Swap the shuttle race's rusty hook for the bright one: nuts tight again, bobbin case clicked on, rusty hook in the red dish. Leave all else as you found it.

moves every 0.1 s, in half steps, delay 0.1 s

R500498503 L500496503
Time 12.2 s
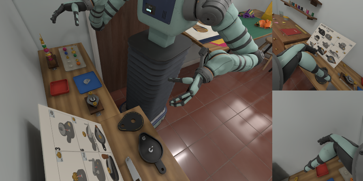C549 R432565393486549414401496514080t513490603i518589604m503590605e445600474 L540593331411544511504483598081t513510603i518411604m503411605e643586384

B500504500
B500513500
B499525500
L509502493 B499538500
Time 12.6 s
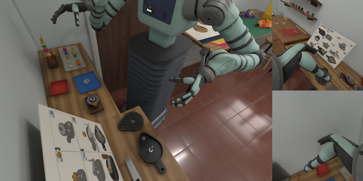C549 R434565391486548414401497514080t513490603i518589604m503590605e449600470 L542592329411544511504483599081t513510603i518411604m503411605e647586380

B499548500
B499555500
B498560500
B498563501
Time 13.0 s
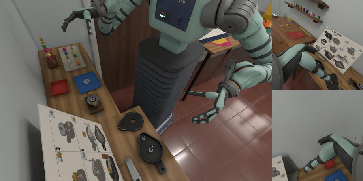C549 R453565372486549414401496514080t513490603i518589604m503590605e466600454 L561593310411544511504483598081t513510603i518411604m503411605e664586364

B499561501
B499557500
B499551500
B499543500
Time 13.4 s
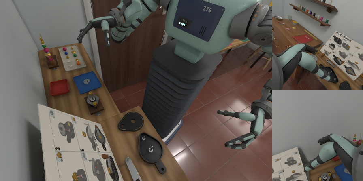C549 R470565356486549414401496514080t513490603i518589604m503590605e480600440 L578593294411544511504483598081t513510603i518411604m503411605e678586350

R495498507 B499532500
B499520500
hold
hold
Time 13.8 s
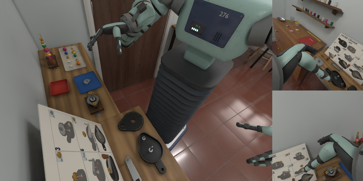C549 R480564347486549414401496514080t513490603i518589604m503590605e491600430 L587593286411543511504483598081t513510603i518411604m503411605e689587340

hold
hold
hold
hold
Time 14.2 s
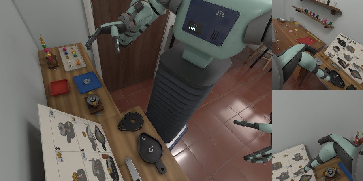C549 R478565349486549414401496514080t513490603i518589604m503590605e491600430 L585592287411544511504483598081t513510603i518411604m503411605e689586340

hold
hold
hold
hold
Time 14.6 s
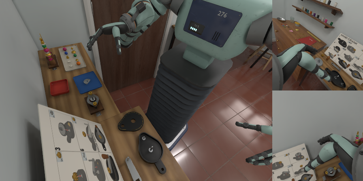C549 R479565348486549414401496514080t513490603i518589604m503590605e491600430 L586593286411544511504483598081t513510603i518411604m503411605e689586340

R500500503 L500498503
R500510500e490504503 L500510500e503502495
R500526500e479514506 L502526499e525468467
R498540501e477528506 L503540498500498500500e542408431
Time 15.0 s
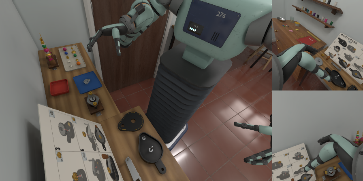C549 R479568348486549414401496514080t513490603i518589604m503590605e489601431 L586596286411544511504483598081t513510603i518411604m503411605e692584337

R498548501e479534506 L500548497e530382415
R498550501e482536507 L498548501e501392418
R498544501e481534502 L495546504502502499500e479412425
R500536503e476528499 L494544505502502499500e476464450
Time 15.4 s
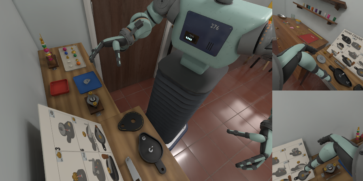C549 R478580348486549414401496514080t513490603i518589604m503590605e485610432 L586608286411545512504482598081t513510603i518411604m503411605e693561320

R501524504e468518492 L495534504502500499500e488508482
R502506506e471502492 L498514501
Re485494497
hold
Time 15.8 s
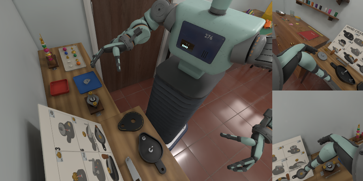C549 R478583348486549414401496514080t513490603i518589604m503590605e480611431 L585613286412545512504481598081t513510603i518411604m503411605e692562317

hold
hold
hold
Rm500497500
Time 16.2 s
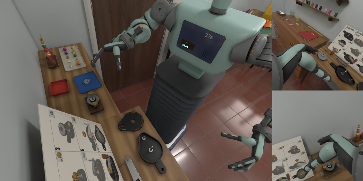C549 R478583348486549414401496514080t513490603i518589604m503590605e480611431 L586613286412545512504481598081t513510603i518411604m503411605e692562317

Ri498500500m500480498
Ri496500500m501457483
Ri495500500m502452463
Rm501469462
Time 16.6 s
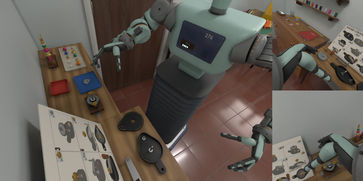C549 R478583348486549414401496514071t513490603i515589604m504558598e480611431 L586613286412545512504481598081t513510603i518411604m503411605e692562317

Rm501488475
hold
Rm500499495
hold
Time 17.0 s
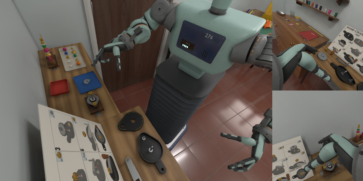C549 R478583348486549414401496514060t513490603i513587604m505537565e480611431 L586613286412545512504481598081t513510603i518411604m503411605e692562317

R498494504498502501500
R491486505494504505500
R481476505486508511500e501502507
R471462508478512517500e497500512
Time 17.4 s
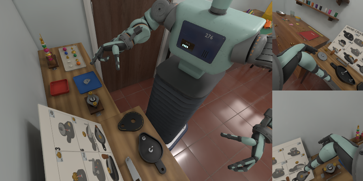C549 R477581348482545413402494517060t513490603i513587604m505537562e480611431 L586613286412545512504481598081t513510603i518411604m503411605e692562317

R462446513470516524500e500500516
R458432518464518529500e501500520
R463420524459518538500e500500523
R474408531453514547500e501500527
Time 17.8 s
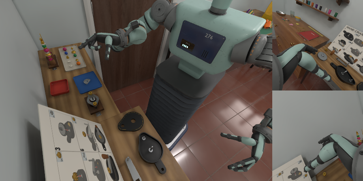C549 R468567351465519408407481531060t513490603i513587604m505537562e479611435 L586613286412545512504481598081t513510603i518411604m503411605e692562317

R487400536451508554500e501500530
R507398535455502562500e501498533
R532406531461494570500e502498534
R559422522470482575500e501498537
